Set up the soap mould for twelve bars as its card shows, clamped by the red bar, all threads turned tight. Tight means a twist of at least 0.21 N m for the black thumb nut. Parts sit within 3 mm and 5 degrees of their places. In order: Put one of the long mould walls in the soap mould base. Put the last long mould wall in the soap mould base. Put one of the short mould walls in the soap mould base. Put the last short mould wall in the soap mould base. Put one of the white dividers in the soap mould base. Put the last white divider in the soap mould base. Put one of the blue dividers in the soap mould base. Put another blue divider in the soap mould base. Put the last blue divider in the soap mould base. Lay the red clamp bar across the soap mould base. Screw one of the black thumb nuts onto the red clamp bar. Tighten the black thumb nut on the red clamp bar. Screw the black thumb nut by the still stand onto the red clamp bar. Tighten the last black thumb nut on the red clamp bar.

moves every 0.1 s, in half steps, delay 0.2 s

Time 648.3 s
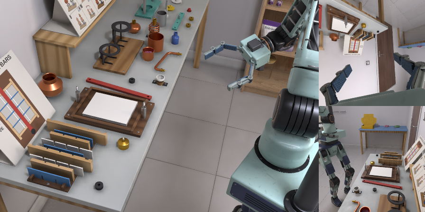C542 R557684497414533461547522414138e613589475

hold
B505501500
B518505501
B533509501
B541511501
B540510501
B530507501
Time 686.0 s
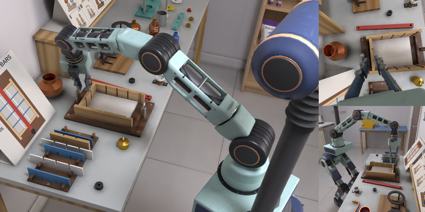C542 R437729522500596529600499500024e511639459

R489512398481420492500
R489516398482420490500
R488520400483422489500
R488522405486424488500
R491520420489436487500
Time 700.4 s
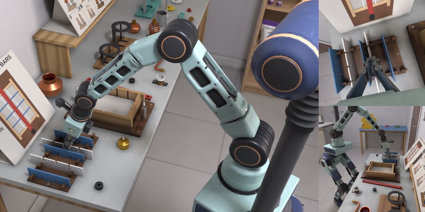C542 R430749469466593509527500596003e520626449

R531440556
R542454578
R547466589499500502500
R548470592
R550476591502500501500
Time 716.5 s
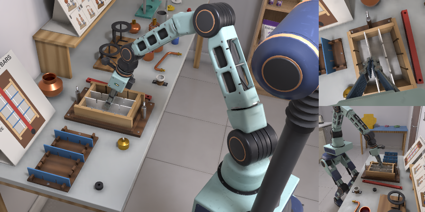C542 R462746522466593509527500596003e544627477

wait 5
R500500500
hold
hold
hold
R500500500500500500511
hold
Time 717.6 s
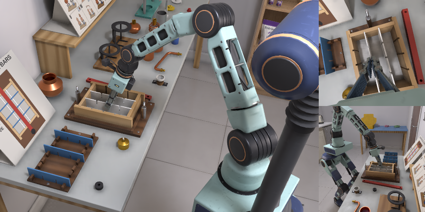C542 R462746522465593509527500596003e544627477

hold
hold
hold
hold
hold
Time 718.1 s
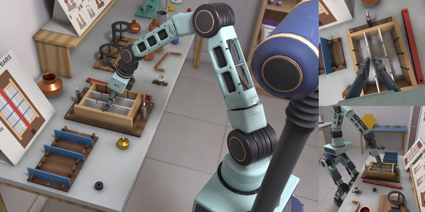C542 R462746522465593509527500596017e544627477

hold
R500488500
R498472499
R491454488
R480444473500500500496
R464458449
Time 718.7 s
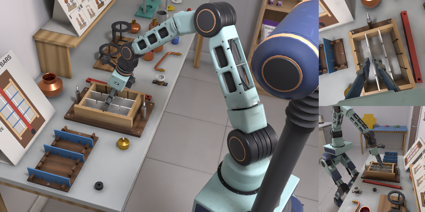C542 R461741521465593509527501596017e545624475

R450478429
R442494418
R441500416
R443508416
R442514418
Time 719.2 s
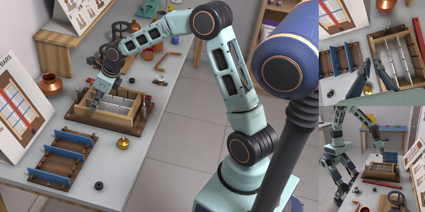C542 R448735502466593509527501596013e538621464

R447520426
R452522433
R467520452
R481514472
R492508486
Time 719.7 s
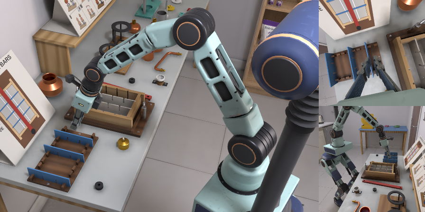C542 R435740483466594509527501596013e527623456

hold
hold
hold
hold
R501512503
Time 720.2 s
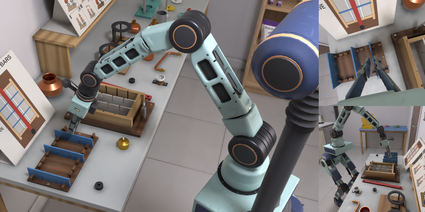C542 R434741481465593509527501596013e526624455

R500524504
R500536504
R499540502502500501500
R502538501
R500526500
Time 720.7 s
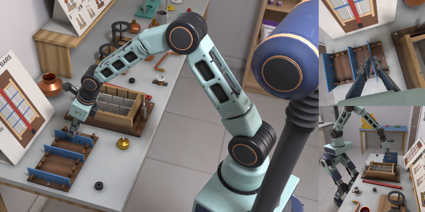C542 R434748482465593509527501596013e523627457

R501516498
hold
hold
R500498500500500500487
hold
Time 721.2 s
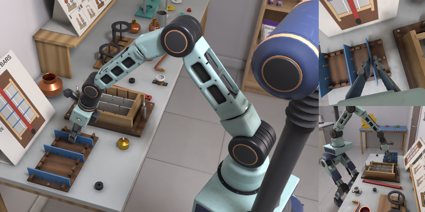C542 R434752482465593510527500596013e521628457

hold
hold
hold
hold
hold
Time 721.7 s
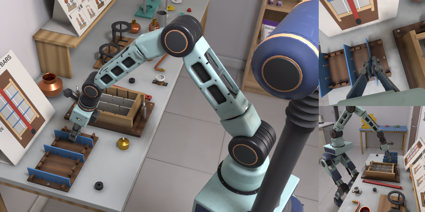C542 R434752482465593510527500596003e521628457

hold
R499484502
R501466503500502500500
R506446515500512500500
R509438530500526500500
R514438546500542500500
R519446561502556501500
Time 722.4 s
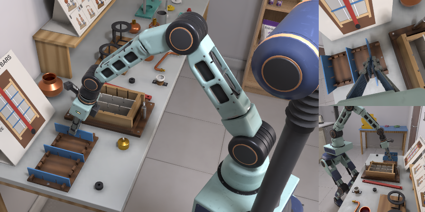C542 R435741485466593513536501593003e525623454

R523458567502564501500
R525468571503566499500
R525478571503566499500
R524486568503564499500
R523494570504564500500
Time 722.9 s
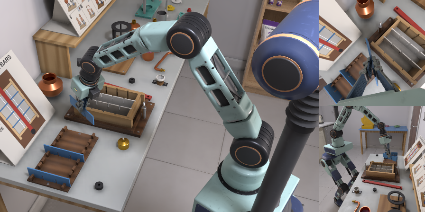C542 R441731503478593529581501558003e523622445

R523496570504564500500
R524498568504564500500e463536509
R524500568502564501500
R524506565502560501500
R521508557503554499500
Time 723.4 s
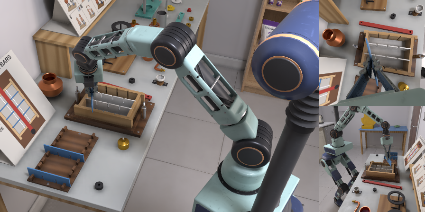C542 R448729521499592538600500502003e514631446

R514516537503536499500
R507524520502518501500
R503516506502506501500
R500504500
hold
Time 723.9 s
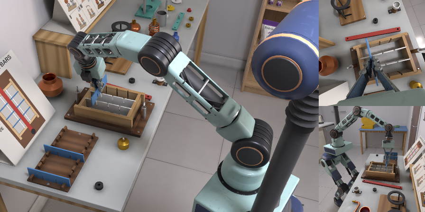C542 R451734530510592538596501472003e507640451

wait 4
R498502499
R497506496
R497508494499500502500
R498508495
R502506496
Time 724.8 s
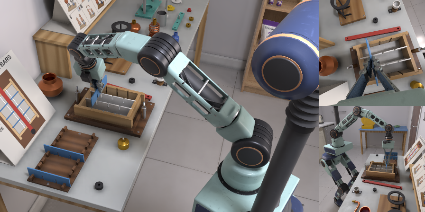C542 R451734530510592538596501473003e507640450

R501506498
R498506499
hold
R499504497
R500504496
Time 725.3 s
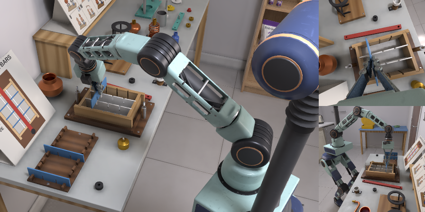C542 R451736529509592537596501473003e507640450

R499504497
R498504499
R502506501
R504506502497500501500
R503506504494500503500
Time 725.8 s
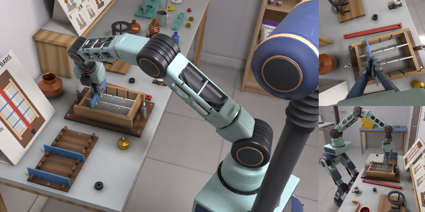C542 R451737528509592537596501473003e507640450

R500506504
R499508502497500501500
R500512500
R500512500
R500512500
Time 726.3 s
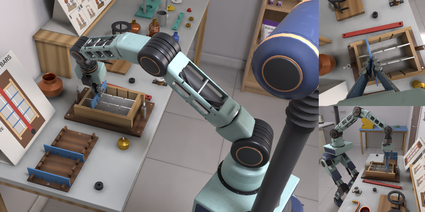C542 R451740529508594534596502473003e507641452

R500510500
R500510500
R500512500
R500512500
R500512500
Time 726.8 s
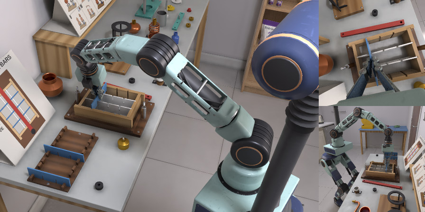C542 R451743529508594534596502473003e506642452

R501512498
R501512498
R500510500
R500510500
R500510500
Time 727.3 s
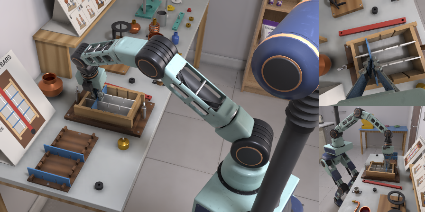C542 R451746529508594534596502473003e505643453

hold
hold
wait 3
R500502500498500499511
hold
R500502500500500500500
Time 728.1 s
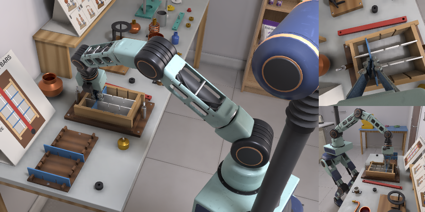C542 R451747529508594534596502473003e505644453

hold
hold
hold
hold
R500486500
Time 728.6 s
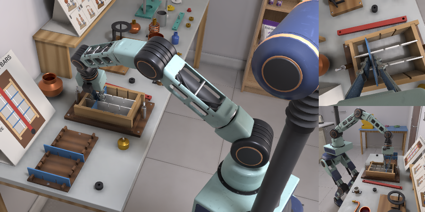C542 R451747529508594534596502473017e505644453

R499468497500498500500
R495450488500492500500
R490442472500480500496
R481456444500462500500
R472474418501444498500
